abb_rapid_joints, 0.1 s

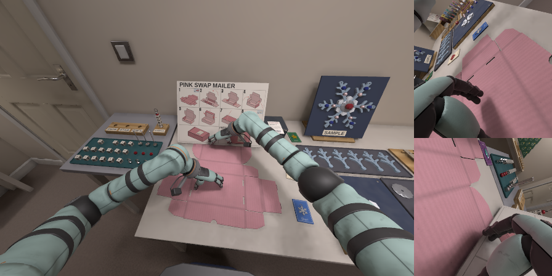R joints 72 19 -40 51 96 -71 -54, 652 0 31, 34 3 -94, -9 100 0, 81, tips 13 -11 103, 18 88 105, 3 90 105. L joints 44 36 -39 116 86 -88 10, 422 39 30, 3 0 -100, -20 98 -1, 81, tips 15 9 104, 18 -89 104, 7 -85 106. Torso joints 193. Base. Camera 181 10 534, 70 8 -71, 10 -99 -2
T_ROB_R: MoveAbsJ [72.1,18.6,-40.0,51.0,96.4,-71.1,-53.9], vmax, fine, tool0;
T_ROB_R: g_MoveTo 80.6;
T_ROB_R: Set_thumb [13.1,-10.6,103.2];
T_ROB_R: Set_index [17.8,87.8,104.7];
T_ROB_R: Set_middle [3.2,89.8,105.1];
T_ROB_L: MoveAbsJ [44.1,35.9,-39.3,115.7,85.7,-87.7,10.4], vmax, fine, tool0;
T_ROB_L: g_MoveTo 80.6;
T_ROB_L: Set_thumb [15.3,8.8,103.8];
T_ROB_L: Set_index [18.5,-89.0,103.9];
T_ROB_L: Set_middle [6.6,-84.7,106.1];
Set_torso [192.7];
Set_base [0.0,0.0,0.0];

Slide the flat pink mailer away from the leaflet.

T_ROB_R: MoveAbsJ [72.0,18.5,-40.0,50.8,96.4,-71.0,-54.0], vmax, fine, tool0;
T_ROB_R: Set_thumb [12.9,-11.1,103.4];
T_ROB_R: Set_index [18.0,89.4,103.8];
T_ROB_R: Set_middle [3.6,89.6,105.6];
T_ROB_L: MoveAbsJ [42.9,36.9,-38.1,116.6,81.0,-87.2,18.3], vmax, fine, tool0;
T_ROB_L: Set_thumb [13.1,10.3,103.6];
T_ROB_L: Set_index [18.3,-89.1,103.9];
T_ROB_L: Set_middle [4.2,-89.5,105.1];
Set_base [0.3,-0.1,0.0];
